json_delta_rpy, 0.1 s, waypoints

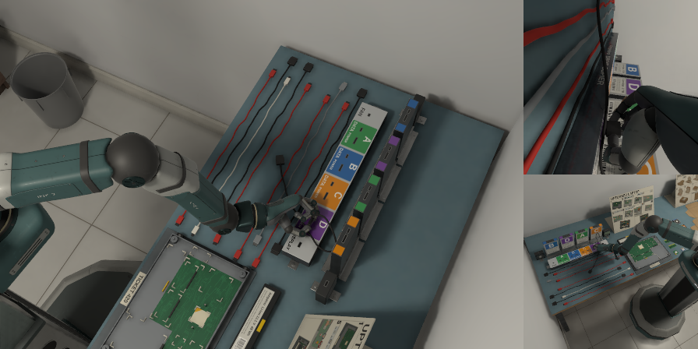R 500 -517 42, 7 -83 -55, 97 -7 24, 5, tips 9 33 105, 18 62 108, 7 45 63. Base. Camera 29 -795 1431, 34 30 -89, 55 -83 -7

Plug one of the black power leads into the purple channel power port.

{"arm": {"position": {"x": -1.7, "y": 1.3, "z": -9.5}, "rotation": {"roll": 0.3, "pitch": -3.0, "yaw": -1.0}, "grip": 0.00, "thumb": {"thumb_x": 10.4, "thumb_y": 22.6, "thumb_z": -13.1}, "index": {"index_x": 5.5, "index_y": -26.1, "index_z": -18.9}, "middle": {"middle_x": 0.0, "middle_y": -0.1, "middle_z": 0.0}}}
